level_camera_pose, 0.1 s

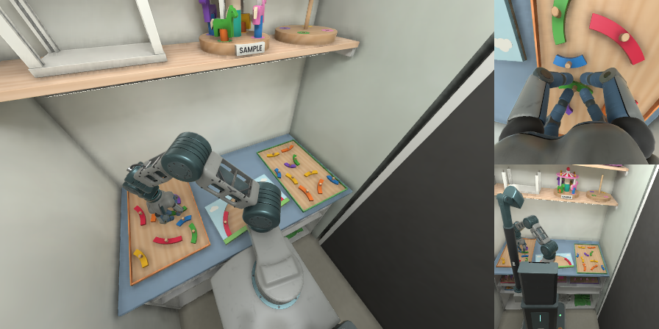R -344 714 363, 11 99 7, -98 10 15, 25, tips 0 -22 157, 22 0 158, 0 22 157, -22 0 157. Base. Camera 784, 0 73 69, 100 0 0
R414678341511599507402510515025t500500500i500500500m500500500r500500500 B500500500

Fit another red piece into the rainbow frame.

R400679342508600506401507514024
